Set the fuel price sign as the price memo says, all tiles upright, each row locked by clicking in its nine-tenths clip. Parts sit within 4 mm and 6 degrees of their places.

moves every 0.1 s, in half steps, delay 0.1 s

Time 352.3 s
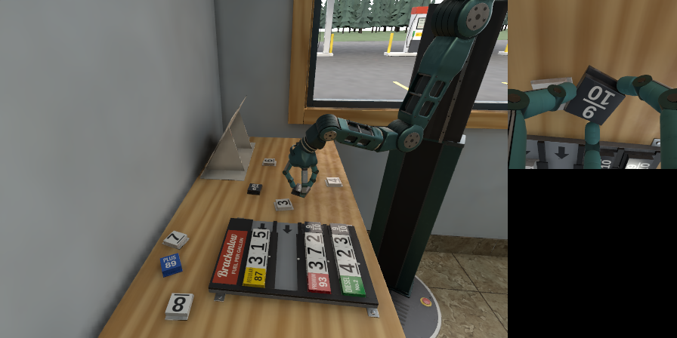C527 R539625453500600500590500456055t500472650i534519653m465520653e620578458

B500500579
B500500577
B500500573
B500500570
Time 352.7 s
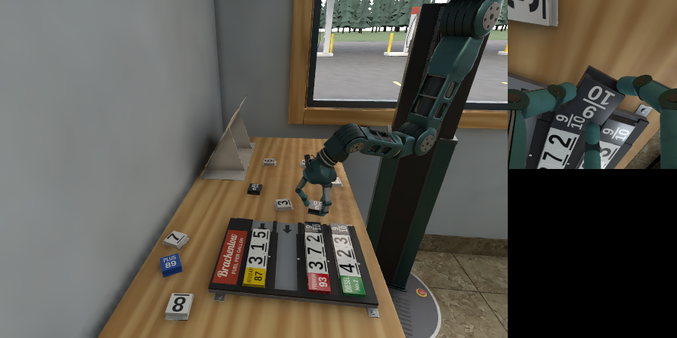C527 R549625427500600500598500478055t500472650i534519653m465520653e626578452

B500500567
B500500563
B500500558
B500500553
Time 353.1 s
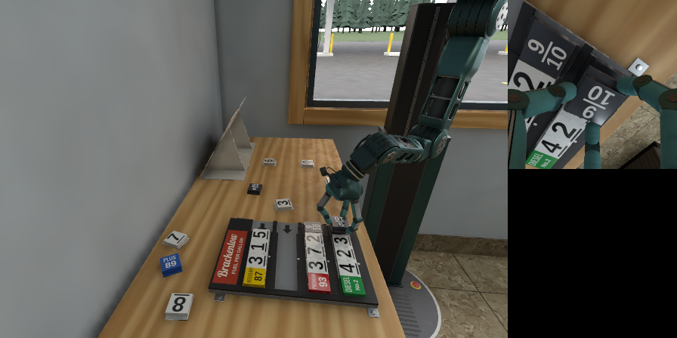C527 R562625408500600500600500498055t500472650i534519653m465520653e632578448

R499500502 B500500549
B500500544
B500500539
B500500533
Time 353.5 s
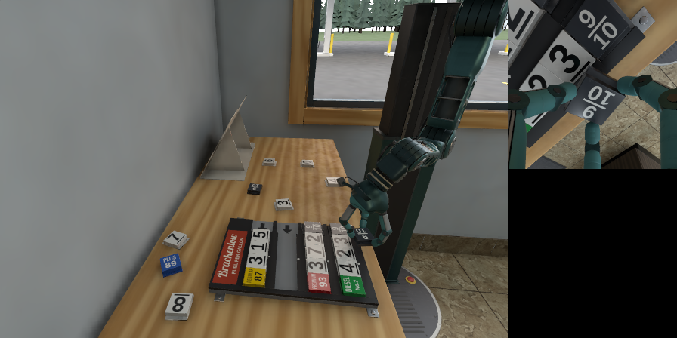C527 R572625398500600500599500511055t500472650i534519653m465520653e635578446

B500500527
B500500521
B500500516
R498500500 B500500510
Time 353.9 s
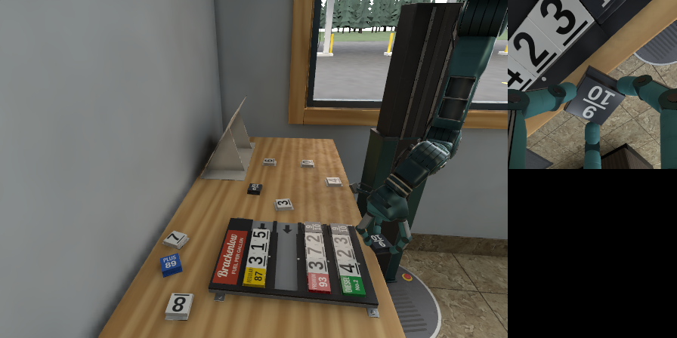C527 R579625391500600500598500520055t500472650i534519653m465520653e638578445

hold
B502500496
B507500489
R500500500 B512500481
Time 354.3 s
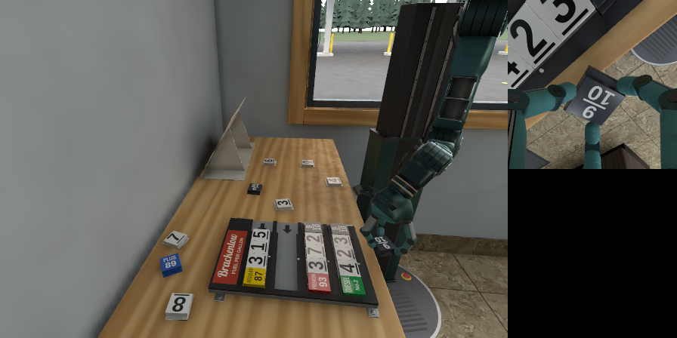C527 R580625390500600500598500521055t500472650i534519653m465520653e639578444

B516500473
B520500466
B525499460
R498500500 B530499453
